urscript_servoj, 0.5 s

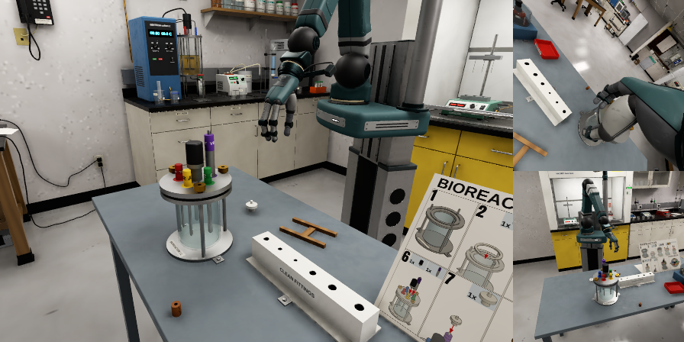R joints -38 7 135 0 1, 395 285 306, 0 1 -100, 79 61 0, 50, tips 15 14 124, 24 79 125, 6 79 125. Torso joints 738. Base. Camera 612 978 478, -21 -91 -35, -97 22 1
servoj([-0.6700, 0.1283, 2.3607, 0.0033, 0.0119])
rq_move(123)
set_thumb([0.015, 0.014, 0.124])
set_index([0.024, 0.079, 0.125])
set_middle([0.006, 0.079, 0.125])
set_torso([0.738])
set_base([0.000, 0.000, 0.0000])

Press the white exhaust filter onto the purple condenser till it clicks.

servoj([-0.4877, 0.3267, 2.5074, -0.3474, 0.0025])
set_base([0.000, 0.000, -0.0001])
